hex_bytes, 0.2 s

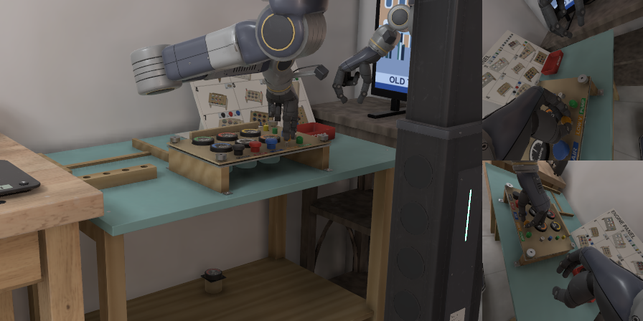R 294 328 1752, 0 100 0, -97 0 23, 25, tips 15 27 124, 24 67 125, 6 66 125, -10 40 66, -21 39 59. L 118 395 1629, -1 100 0, -23 0 -97, 10, tips 16 -34 124, 25 -57 126, 6 -60 125, -10 -43 56, -22 -42 51. Base. Camera 500, 0 27 96, 100 -1 0

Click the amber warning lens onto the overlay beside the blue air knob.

800800800800800800BE480080080080080080080080080080080080080080080080280B8407F07F2800FFF800800800800800800800800800800800800800800800800800800
